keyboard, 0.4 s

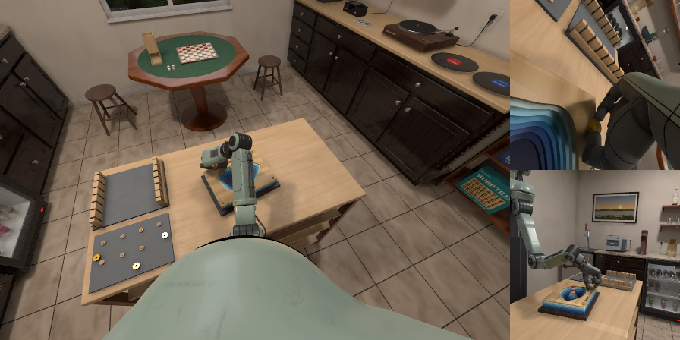R -189 733 556, -6 94 34, -100 -4 -7, 7, tips 21 37 128, 24 74 130, 8 53 80, -13 49 72. Base. Camera 796, 0 80 59, 100 0 0

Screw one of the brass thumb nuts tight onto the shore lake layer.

> d2 f1 k4 e16 x7 thumb 1 3 -2 index 1 -2 -2 middle 0 1 -3 ring 0 1 -3
